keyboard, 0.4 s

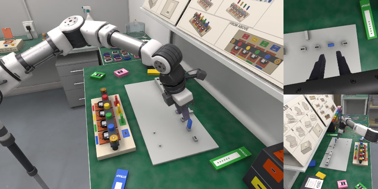R 138 411 441, 33 94 4, 35 -8 -94, 28. Base. Camera 506, -1 59 80, 100 2 0

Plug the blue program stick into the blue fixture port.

> d3 f1 s1 i1 e1
